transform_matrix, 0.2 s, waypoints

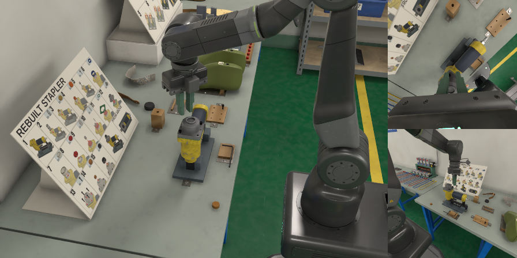R 470 -94 996, 0 0 -100, -71 -70 0, 16. Base. Camera 261 821 1673, 15 -77 -62, -98 -20 1
matrix: 0.703 -0.711 -0.002 0.470 -0.711 -0.703 0.000 -0.094 -0.001 0.001 -1.000 0.996; gripper: 0.016
base: 0.000 0.000 0.000

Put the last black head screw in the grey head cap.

matrix: 0.708 -0.706 -0.001 0.451 -0.706 -0.708 0.005 -0.182 -0.005 -0.003 -1.000 0.987
